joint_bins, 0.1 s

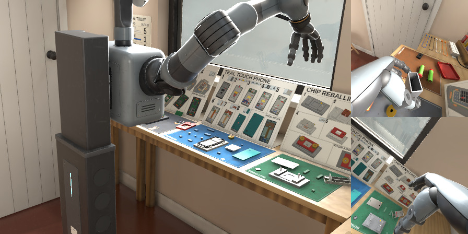R joints 52 132 -32 118 120 -62 18, 467 -421 437, 1 0 -100, 100 0 1, 96, tips 17 -13 122, 29 106 123, 6 107 125, -18 107 121. L joints -1 54 -17 106 2 -96 169, 506 536 75, 64 35 -68, 60 -79 16, 39, tips 17 -8 123, 27 -84 125, 6 -44 74, -13 -40 66. Torso joints 643. Base. Camera -720 -1128 667, 63 70 -32, 75 -66 3

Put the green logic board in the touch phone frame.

128 128 128 128 128 128 128 255 128 128 128 128 128 128 128 128 128 128 128 128 125 123 134 132 124 125 122 105 128 128 128 128 128 128 128 128 128 128 128 128 128 128 128 128
